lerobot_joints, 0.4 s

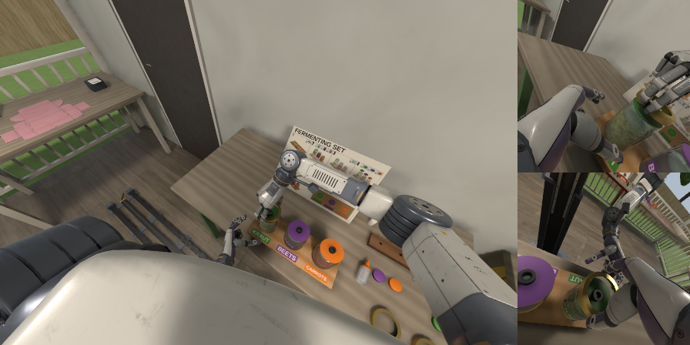R joints 62 5 -86 72 100 -81 -90, 407 83 157, 0 0 -100, -88 47 0, 83, tips 15 -1 125, 24 96 126, 6 96 125, -10 43 56, -22 42 51. L joints -35 22 -31 105 80 38 10, 334 140 85, 75 -57 -34, -61 -79 0, 96, tips 15 11 123, 24 -105 125, 6 -104 125, -10 -40 66, -21 -39 60. Torso joints 915. Base. Head 20 52. Camera 120 26 769, 57 21 -79, 35 -94 0
{"right_j1.pos": 61.6, "right_j2.pos": 5.5, "right_j3.pos": -86.2, "right_j4.pos": 72.2, "right_j5.pos": 100.0, "right_j6.pos": -80.5, "right_j7.pos": -90.1, "right_grip.pos": 86, "right_thumb_x.pos": 14.9, "right_thumb_y.pos": -1.3, "right_thumb_z.pos": 124.9, "right_index_x.pos": 23.8, "right_index_y.pos": 96.2, "right_index_z.pos": 125.8, "right_middle_x.pos": 5.9, "right_middle_y.pos": 96.3, "right_middle_z.pos": 125.4, "right_ring_x.pos": -10.5, "right_ring_y.pos": 43.1, "right_ring_z.pos": 55.6, "right_little_x.pos": -21.9, "right_little_y.pos": 41.7, "right_little_z.pos": 50.6, "left_j1.pos": -35.0, "left_j2.pos": 22.2, "left_j3.pos": -30.6, "left_j4.pos": 104.9, "left_j5.pos": 80.4, "left_j6.pos": 37.7, "left_j7.pos": 9.8, "left_grip.pos": 100, "left_thumb_x.pos": 14.7, "left_thumb_y.pos": 11.0, "left_thumb_z.pos": 123.4, "left_index_x.pos": 24.2, "left_index_y.pos": -104.6, "left_index_z.pos": 124.7, "left_middle_x.pos": 6.4, "left_middle_y.pos": -104.5, "left_middle_z.pos": 125.4, "left_ring_x.pos": -9.9, "left_ring_y.pos": -40.1, "left_ring_z.pos": 66.0, "left_little_x.pos": -21.1, "left_little_y.pos": -39.4, "left_little_z.pos": 59.9, "t1.pos": 914.7, "forward.pos": 0.0, "left.pos": 0.0, "turn_left.pos": 0.0, "pan.pos": 20.3, "tilt.pos": 52.3}

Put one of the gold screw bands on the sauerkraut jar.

{"right_j1.pos": 61.5, "right_j2.pos": 5.8, "right_j3.pos": -86.2, "right_j4.pos": 72.7, "right_j5.pos": 99.8, "right_j6.pos": -80.3, "right_j7.pos": -90.0, "right_grip.pos": 70, "right_thumb_x.pos": 15.5, "right_thumb_y.pos": 12.6, "right_thumb_z.pos": 126.1, "right_index_x.pos": 23.3, "right_index_y.pos": 89.6, "right_index_z.pos": 126.7, "right_middle_x.pos": 6.0, "right_middle_y.pos": 89.2, "right_middle_z.pos": 125.4, "right_ring_x.pos": -10.7, "right_ring_y.pos": 43.4, "right_ring_z.pos": 55.4, "right_little_x.pos": -21.2, "right_little_y.pos": 40.9, "right_little_z.pos": 51.3, "left_j1.pos": -27.1, "left_j2.pos": 14.8, "left_j3.pos": -31.4, "left_j4.pos": 96.9, "left_j5.pos": 81.4, "left_j6.pos": 35.5, "left_j7.pos": 6.3, "left_grip.pos": 100, "left_thumb_x.pos": 14.8, "left_thumb_y.pos": 10.7, "left_thumb_z.pos": 123.7, "left_index_x.pos": 24.2, "left_index_y.pos": -104.5, "left_index_z.pos": 124.8, "left_middle_x.pos": 6.2, "left_middle_y.pos": -104.2, "left_middle_z.pos": 125.8, "left_ring_x.pos": -9.9, "left_ring_y.pos": -40.1, "left_ring_z.pos": 65.8, "left_little_x.pos": -21.7, "left_little_y.pos": -39.5, "left_little_z.pos": 59.4, "t1.pos": 914.7, "forward.pos": 0.0, "left.pos": 0.1, "turn_left.pos": 0.0, "pan.pos": 20.3, "tilt.pos": 52.3}
